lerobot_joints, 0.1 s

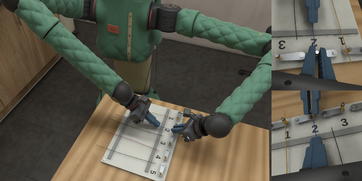R joints 123 5 -129 109 140 0 157, 650 287 835, 10 76 -65, 99 -13 0, 0. L joints 101 71 -105 105 137 -79 93, 662 368 838, -29 -65 -70, -91 41 0, 8. Torso joints 456. Base. Camera 1289 333 1679, -68 -15 -71, -22 98 1
{"right_j1.pos": 123.1, "right_j2.pos": 5.0, "right_j3.pos": -128.9, "right_j4.pos": 109.3, "right_j5.pos": 139.7, "right_j6.pos": 0.0, "right_j7.pos": 157.3, "right_grip.pos": 0, "left_j1.pos": 100.8, "left_j2.pos": 70.9, "left_j3.pos": -104.7, "left_j4.pos": 105.0, "left_j5.pos": 137.2, "left_j6.pos": -79.5, "left_j7.pos": 92.9, "left_grip.pos": 7, "t1.pos": 456.5, "forward.pos": 0.0, "left.pos": 0.0, "turn_left.pos": 0.0}

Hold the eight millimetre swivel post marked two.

{"right_j1.pos": 123.0, "right_j2.pos": 4.4, "right_j3.pos": -128.7, "right_j4.pos": 108.6, "right_j5.pos": 139.9, "right_j6.pos": -0.2, "right_j7.pos": 157.4, "right_grip.pos": 0, "left_j1.pos": 100.8, "left_j2.pos": 70.9, "left_j3.pos": -104.7, "left_j4.pos": 105.0, "left_j5.pos": 137.3, "left_j6.pos": -79.3, "left_j7.pos": 92.9, "left_grip.pos": 0, "t1.pos": 456.4, "forward.pos": 0.0, "left.pos": 0.0, "turn_left.pos": 0.0}
